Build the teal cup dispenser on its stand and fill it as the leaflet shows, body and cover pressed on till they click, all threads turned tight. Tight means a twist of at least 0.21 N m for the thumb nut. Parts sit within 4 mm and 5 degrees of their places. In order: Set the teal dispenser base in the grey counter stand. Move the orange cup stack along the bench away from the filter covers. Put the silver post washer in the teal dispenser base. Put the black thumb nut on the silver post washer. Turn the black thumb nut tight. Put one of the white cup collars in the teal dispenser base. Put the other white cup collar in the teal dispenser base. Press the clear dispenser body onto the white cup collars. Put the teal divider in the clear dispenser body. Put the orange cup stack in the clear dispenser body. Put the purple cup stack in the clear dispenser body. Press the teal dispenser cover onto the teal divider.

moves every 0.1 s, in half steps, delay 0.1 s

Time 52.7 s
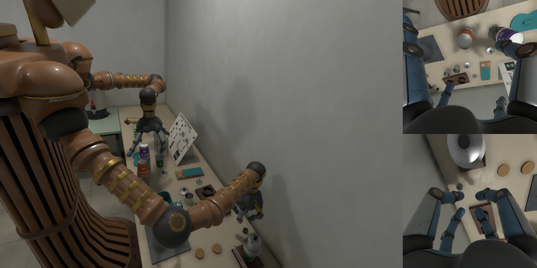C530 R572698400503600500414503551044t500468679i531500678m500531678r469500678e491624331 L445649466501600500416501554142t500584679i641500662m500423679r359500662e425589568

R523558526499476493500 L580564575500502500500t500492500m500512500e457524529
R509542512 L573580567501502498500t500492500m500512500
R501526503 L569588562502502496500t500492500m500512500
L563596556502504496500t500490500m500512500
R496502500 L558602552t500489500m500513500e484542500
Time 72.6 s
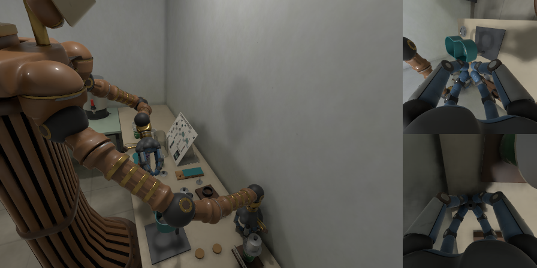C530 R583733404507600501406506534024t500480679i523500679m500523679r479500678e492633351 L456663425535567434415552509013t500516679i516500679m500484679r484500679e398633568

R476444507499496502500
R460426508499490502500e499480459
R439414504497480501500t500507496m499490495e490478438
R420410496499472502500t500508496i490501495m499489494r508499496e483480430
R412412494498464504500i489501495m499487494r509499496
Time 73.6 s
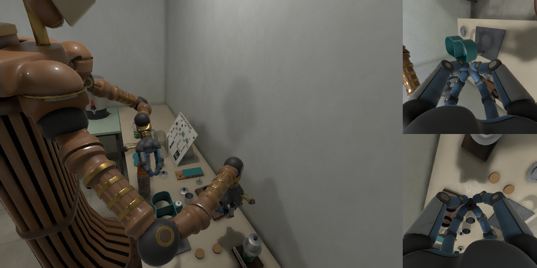C530 R548693402506600500402506483023t500481678i522501679m499523679r479500678e483623319 L456663425535567434415552509013t500516679i516500679m500484679r484500679e398633568

R406426488496448507500
R406426488497448505500
R404428489499450506500
R402428488499452506500
R402430488499454506500
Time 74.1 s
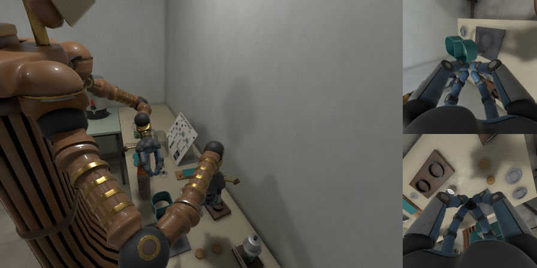C530 R525676399504600500418503443023t500481678i522501679m499523679r479501678e478613305 L456663425535567434415552509013t500516679i516500679m500484679r484500679e398633568

R400430487497456505500
R397436488497460505500
R400444487499466506500e486464475
R417470490500474504500e488460475
R438498492500482504500e494454481
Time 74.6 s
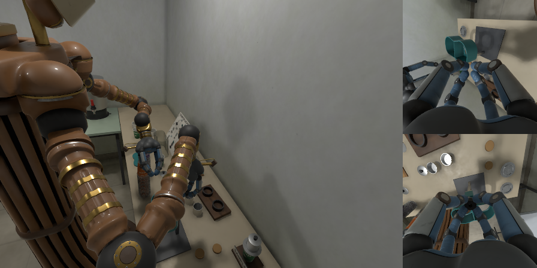C530 R496657395502600500447501415023t500481678i522501679m499523679r479501678e473603295 L456662425535567434415552509013t500516679i516500679m500484679r484500679e398633568

R465516497e497478489
R488520501e498500499
Rt499507497i491500496m501488495r507500497
R497502501t499506497i493500497m501490495r505500498
Rt499506497m500489495
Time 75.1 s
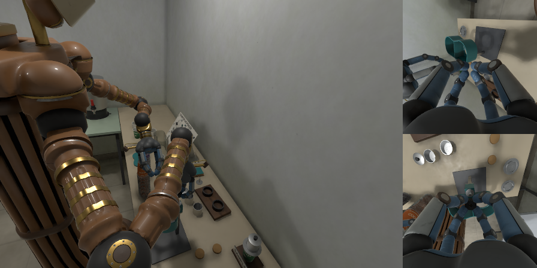C530 R490661394500600500452500412023t500481678i522501679m500523679r479501678e471598292 L456663425535567434415552509013t500516679i516500679m500484679r484500679e398633568

Rt499507497
Rt499507497
hold
hold
hold
R499502502
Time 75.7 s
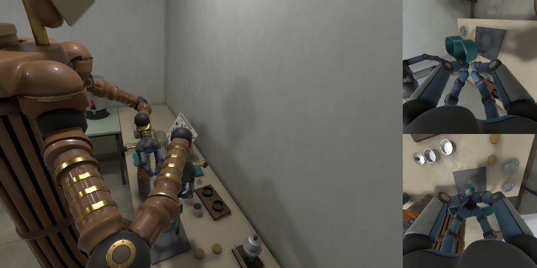C530 R490661394500600500452500412023t500480679i522500679m500523679r479501679e471598292 L456663425535567434415552509013t500516679i516500679m500484679r484500679e398633568

R499506502503500499500
R499514502505500498500
R499520502508500498500
R499522502
R497520501503500499500
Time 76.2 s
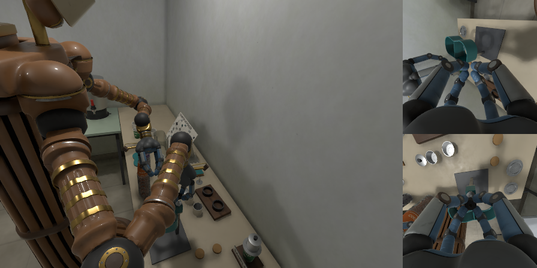C530 R491665394501600504452504412023t500480679i522500679m500523679r479501679e468601291 L456663425535567434415552509013t500516679i516500679m500484679r484500679e398633568

R497514501
R497508501
hold
hold
R497498501
hold
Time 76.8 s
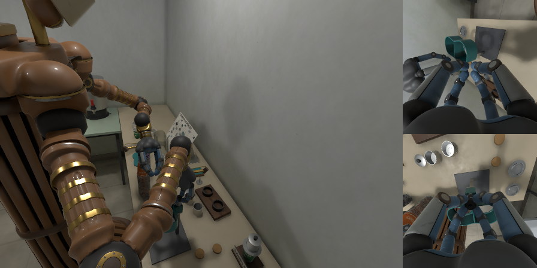C530 R491668394501600505452504412023t500480679i522500679m500523679r479501679e467603290 L456663425535567434415552509013t500516679i516500679m500484679r484500679e398633568

hold
R497500501
R496506500502500501500
R496508500
R497508501
R497506501
R497506501
